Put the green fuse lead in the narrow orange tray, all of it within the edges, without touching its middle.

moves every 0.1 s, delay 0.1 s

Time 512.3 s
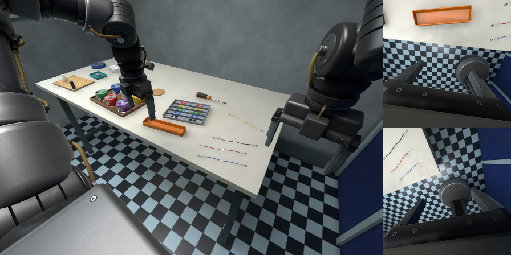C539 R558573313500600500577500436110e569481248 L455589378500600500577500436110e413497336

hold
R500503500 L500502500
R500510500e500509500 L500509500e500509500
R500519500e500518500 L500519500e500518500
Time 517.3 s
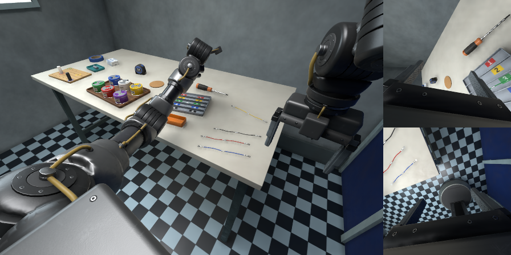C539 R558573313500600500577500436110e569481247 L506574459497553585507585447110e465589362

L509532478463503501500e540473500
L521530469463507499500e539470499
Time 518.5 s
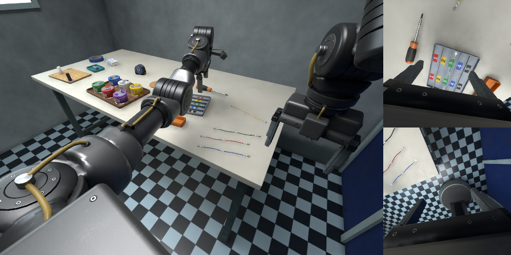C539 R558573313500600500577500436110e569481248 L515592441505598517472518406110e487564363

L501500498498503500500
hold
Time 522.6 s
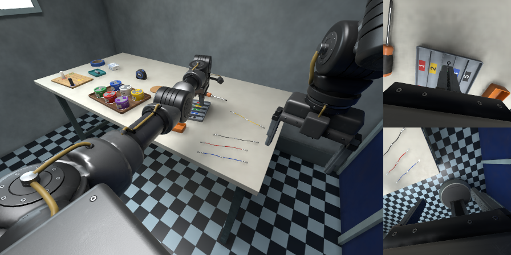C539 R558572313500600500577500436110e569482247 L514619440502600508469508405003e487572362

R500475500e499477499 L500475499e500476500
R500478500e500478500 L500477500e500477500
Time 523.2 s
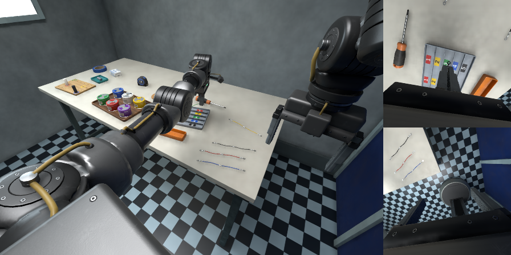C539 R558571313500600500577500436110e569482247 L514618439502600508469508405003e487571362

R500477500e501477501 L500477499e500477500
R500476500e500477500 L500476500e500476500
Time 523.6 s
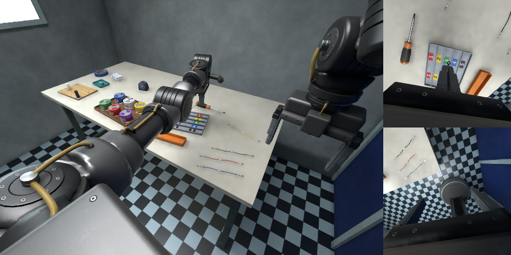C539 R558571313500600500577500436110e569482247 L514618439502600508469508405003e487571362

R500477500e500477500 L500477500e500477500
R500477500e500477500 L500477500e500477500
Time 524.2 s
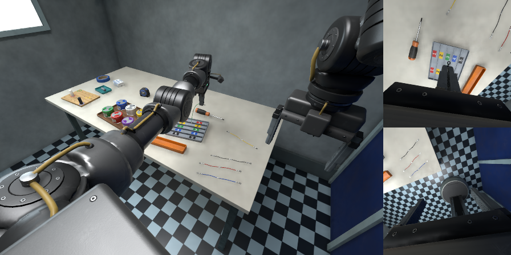C539 R558571313500600500577500436110e569482247 L514618440502600508469508405003e487571362

R500478500e500478500 L500479499e500479500
R500478500e500477500 L500478500e500478500
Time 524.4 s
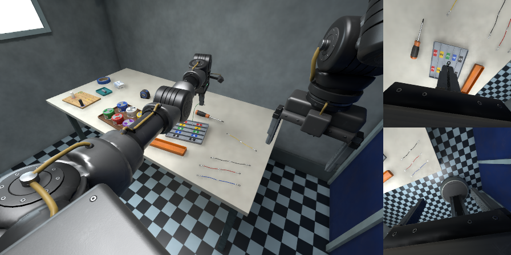C539 R558571313500600500577500436110e569482247 L514618440502600508469508405003e487571362

R500478500e500477501 L500477500e500477500
R500478500e501477501 L500477500e500477500
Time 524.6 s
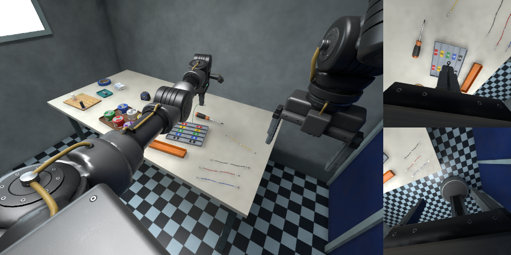C539 R558572313500600500577500436110e569482247 L514619440502600508469508405003e487571362

R500476500e500476500 L500476499e500477500
R500477500e500476500 L500477499e500477500
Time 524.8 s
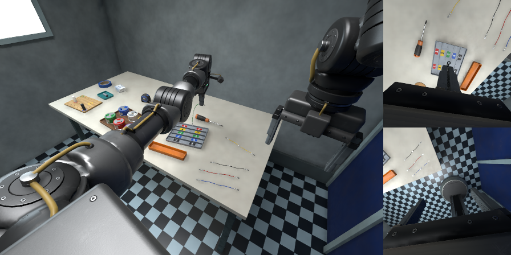C539 R558572313500600500577500436110e569482247 L514619440502600508469508405003e487571362

R500480499e501477501 L500480500e500477500
R500486499e502482502 L500485500e500481500
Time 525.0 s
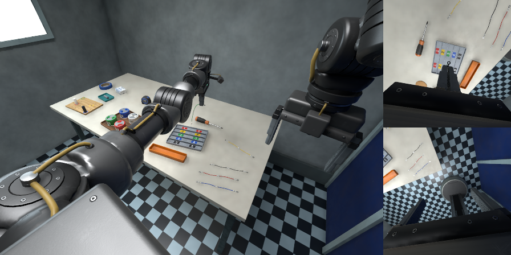C539 R558572313500600500577500436110e569482247 L514619439502600508469508405003e487572362

R500491500e501488501 L500491500e500488500
Re500495501
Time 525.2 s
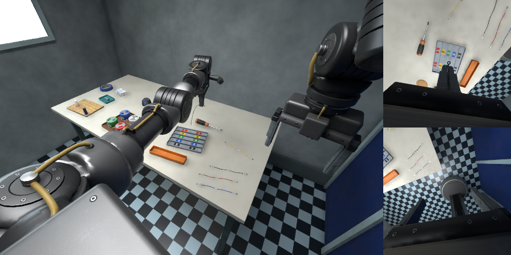C539 R558573313500600500577500436110e569481247 L514620440502600508469508405003e487571362

R501498500
hold
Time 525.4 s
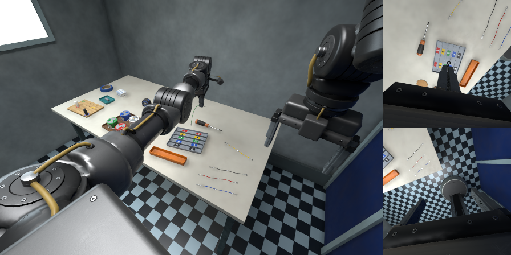C539 R558574313500600500577500436110e569481248 L514621440502600508469508405003e487571362

hold
hold
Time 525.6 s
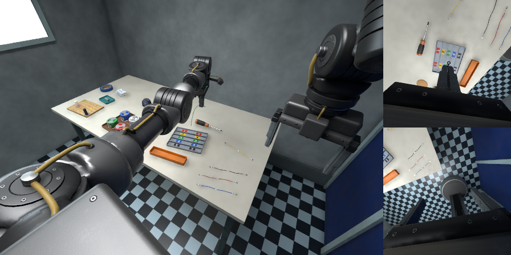C539 R558574313500600500577500436110e569481247 L514621439502600508469508405003e487571362

hold
L494501497
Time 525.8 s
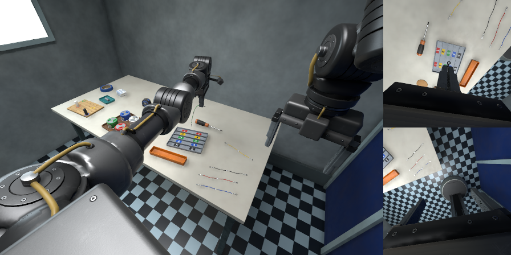C539 R558574313500600500577500436110e569481248 L514621440502600508469508405003e487571362

L488504494501500499500
L480508490504500499500
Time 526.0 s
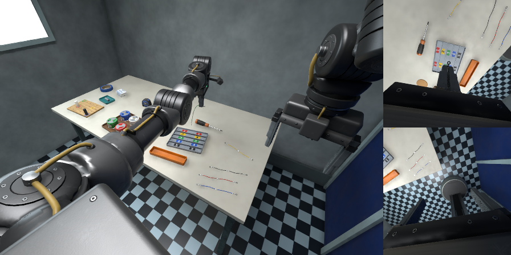C539 R558574313500600500577500436110e569481248 L513620439502600508469508405003e486572362

L474509488507501498500
L468512484512501498500
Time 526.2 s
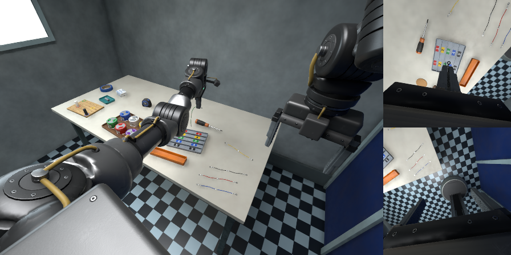C539 R558574313500600500577500436110e569481247 L509622437504599511469512406003e484583360

L464512482515502498500
L460515478515502499500
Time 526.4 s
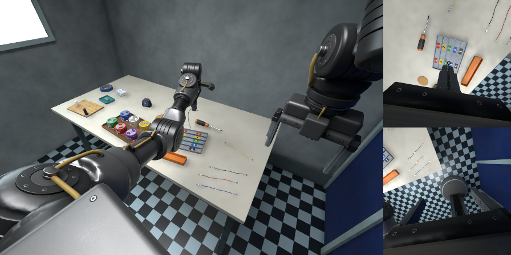C539 R558574313500600500577500436110e569481247 L502624434505598520468520407003e480596356

L455516477513502500500
L453518476510502501500
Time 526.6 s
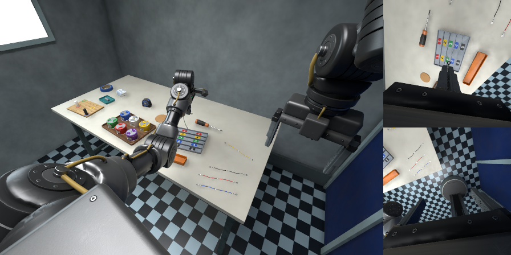C539 R558574313500600500577500436110e569481248 L495627430507595529467530410003e474609350

L452518477508502501500
L455517478506502502500
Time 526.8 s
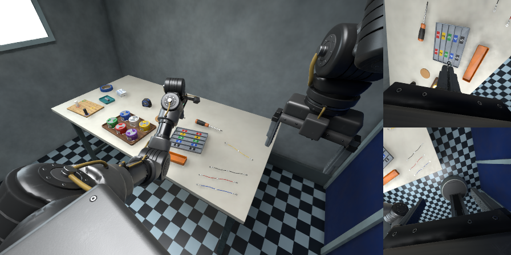C539 R558574313500600500577500436110e569481248 L486630426507593536466536413003e468619344

L457517479504501502500e475526475
L463515481502501503500
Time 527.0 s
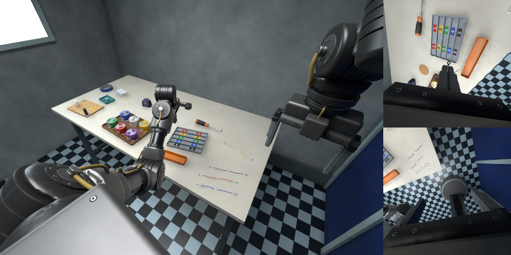C539 R558574313500600500577500436110e569481247 L477634421507592539464539415003e463626338

L467512484
L473510487500501502500
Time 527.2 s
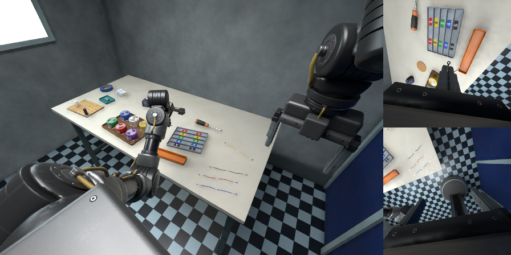C539 R558573313500600500577500436110e569481248 L470636418505591540463539416003e459630334

R500500500 L479508490
L485506492
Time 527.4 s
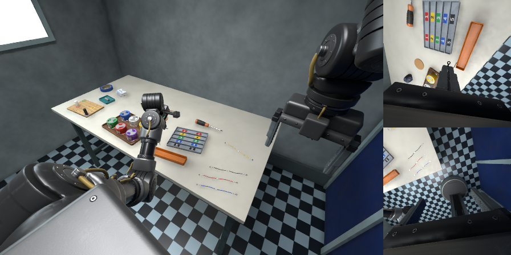C539 R558573313500600500577500436110e569481248 L465638416505591540463539416003e457632331

L490504494500500501500
L495502497
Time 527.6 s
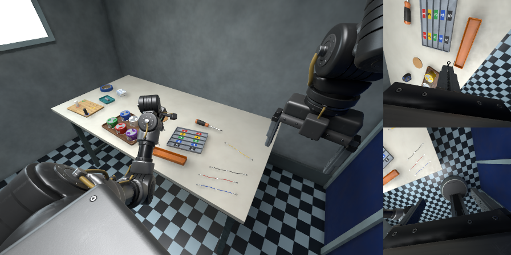C539 R558573313500600500577500436110e569481248 L462639414505591540462539416003e456633329

L498501499
hold
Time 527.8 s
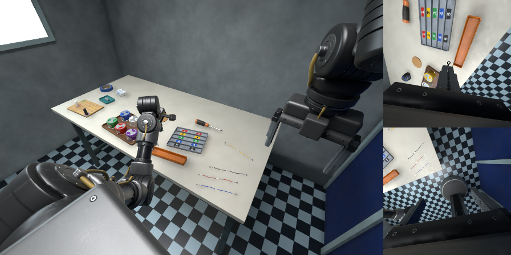C539 R558573313500600500577500436110e569481248 L461640414504591540462539416003e455634328

hold
hold
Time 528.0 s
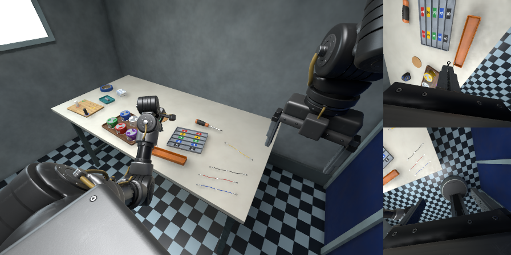C539 R558574313500600500577500436110e569481248 L461640414504591540462539416003e455634328

hold
hold
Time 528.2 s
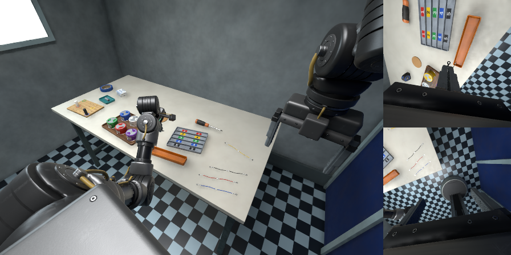C539 R558574313500600500577500436110e569481248 L461640414504591540462539416003e455634328

hold
hold
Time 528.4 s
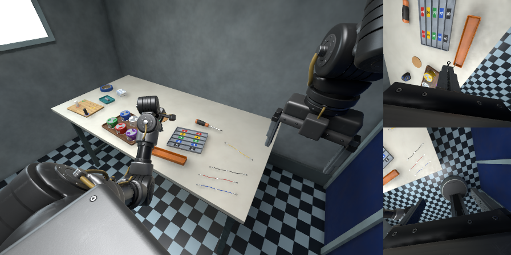C539 R558574313500600500577500436110e569481248 L461640414504591540462539416003e455634328

hold
hold
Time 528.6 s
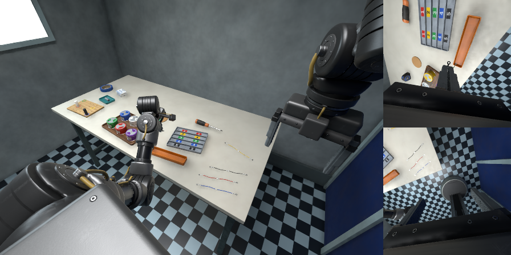C539 R558574313500600500577500436110e569481248 L461640414504591540462539416003e455634328

L500507499497500500500
L502515498494500500500
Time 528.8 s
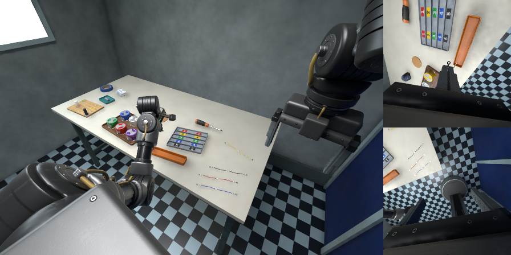C539 R558574313500600500577500436110e569481248 L461640414504591540462539416003e455634328

L510523494492500500500
L520525490492500501500
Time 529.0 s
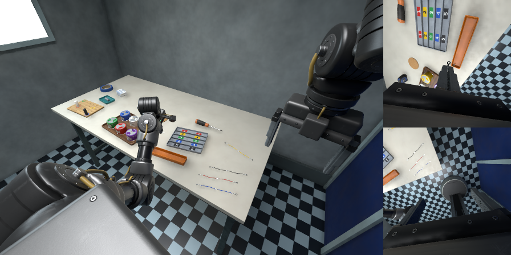C539 R558573313500600500577500436110e569481248 L462643413504593536462535414003e455634328

L529524486493500501500
L533521484494501500500
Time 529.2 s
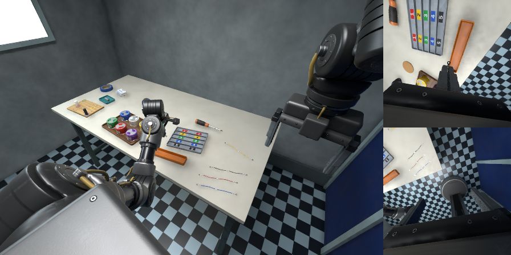C539 R558574313500600500577500436110e569481247 L466649411503595531462530412003e456634327

L534521484494501499500
L532525486492500500500
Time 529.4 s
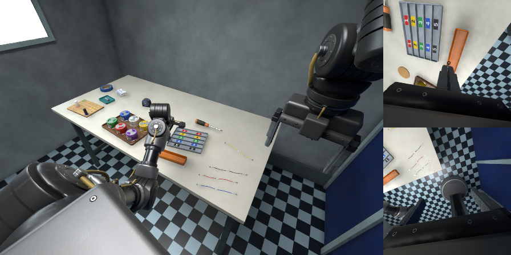C539 R558573313500600500577500436110e569481248 L472653408504596527461526412003e458635326

L528530489489500501500
L524534492487500501500
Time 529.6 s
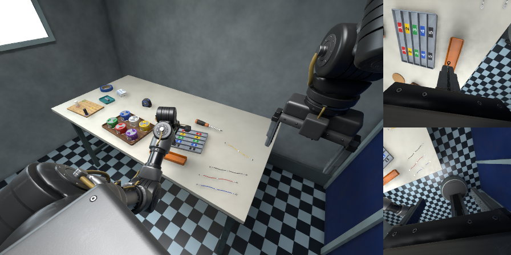C539 R558573313500600500577500436110e569481248 L479658406503598521462521410003e460636325

L517537494486500502500
L512539496487500502500
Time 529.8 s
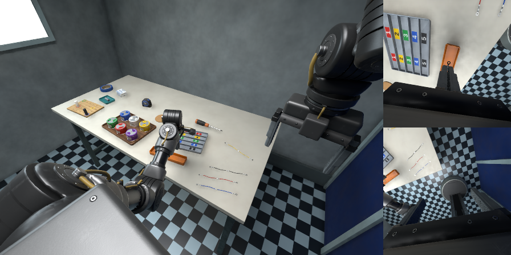C539 R558573313500600500577500436110e569481248 L483665404502599512461512409003e463635326

L506539498491500502500
L503537500495500501500
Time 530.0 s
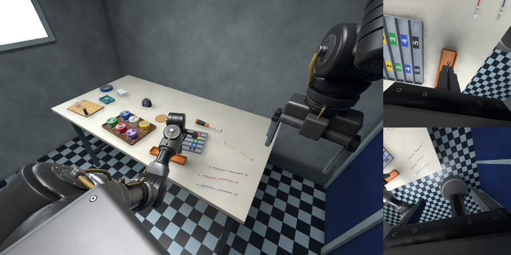C539 R558574313500600500577500436110e569481247 L485672404501600503461503408003e465634327

L500533500
L500527500499500500500
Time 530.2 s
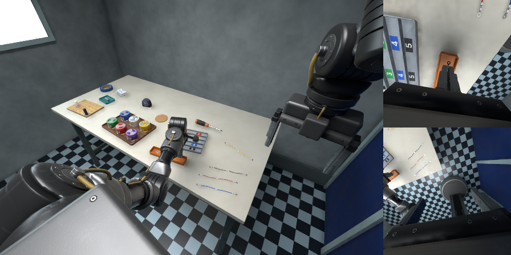C539 R558574313500600500577500436110e569481247 L485680404500600500461500408003e467633328

L500520500
L500513500
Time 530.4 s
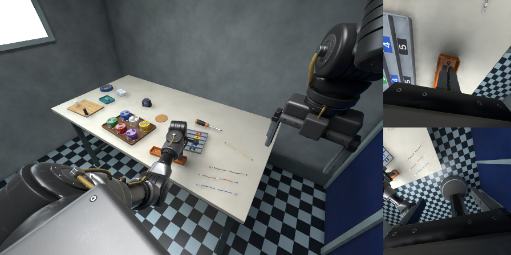C539 R558573313500600500577500436110e569481248 L485685404500600500461500408003e467633328

L500507500
hold
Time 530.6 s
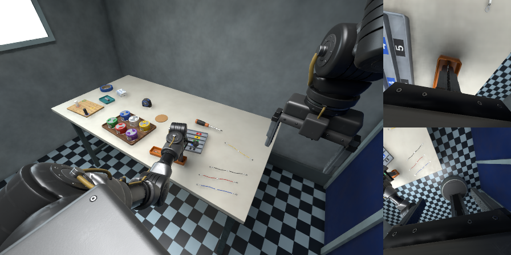C539 R558573313500600500577500436110e569481247 L485687404500600500461500408003e467633328

hold
hold
L500499500500500500511
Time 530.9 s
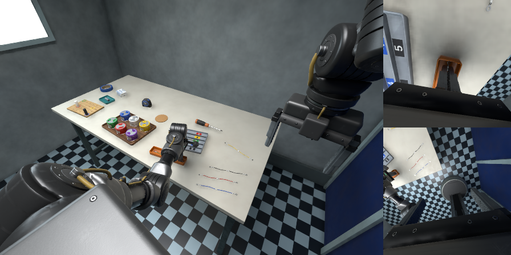C539 R558573313500600500577500436110e569481248 L485688404500600500461500408003e467633328

hold
hold
L500500500
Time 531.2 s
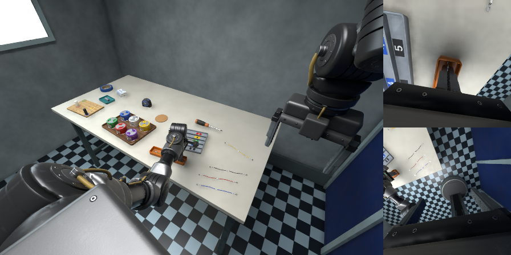C539 R558573313500600500577500436110e569481247 L485688404500600500461500408003e467633328

hold
hold
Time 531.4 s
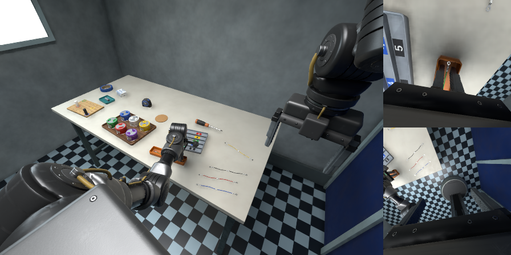C539 R558573313500600500577500436110e569481248 L485687404500600500461500408014e467633328

L500496500
L500491500
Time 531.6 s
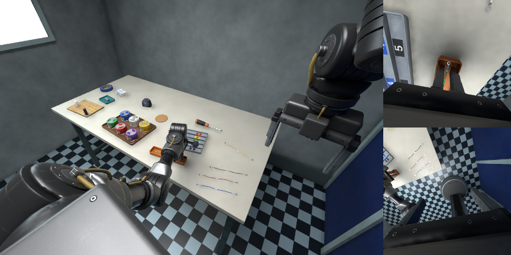C539 R558573313500600500577500436110e569481248 L485688404500600500461500408014e467633328

L500481500
L500472499501500500500
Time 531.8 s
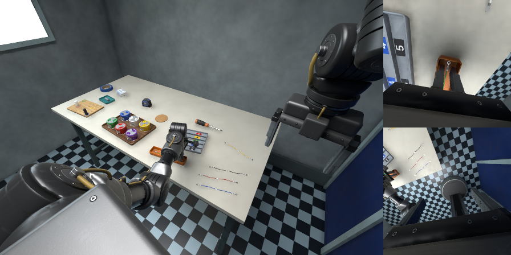C539 R558574313500600500577500436110e569481247 L485686404500600500461500408014e467633328

L499462497504500499540
L498457493508500498540
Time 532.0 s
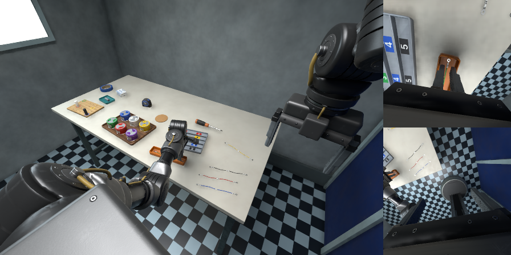C539 R558574313500600500577500436110e569481247 L485681404500600500461500408014e467633328

L497458489511500497540
L497462485513500497540e486515480
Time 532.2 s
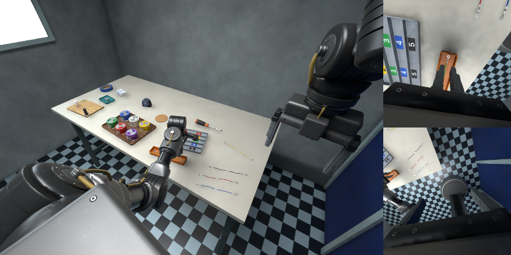C539 R558574313500600500577500436110e569481247 L485673403501600505461505408018e466634326

L497471485511500497537
L497480487508500498500
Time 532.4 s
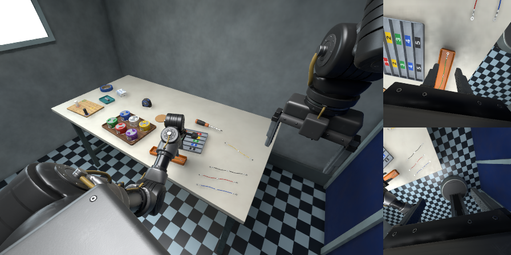C539 R558573313500600500577500436110e569481248 L484665400503599514462514409047e463637322

L498490492504500499500
L499496496
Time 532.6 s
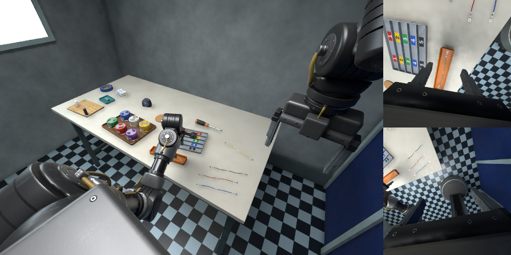C539 R558573313500600500577500436110e569481248 L484660398505598520462520410069e461639319

hold
hold
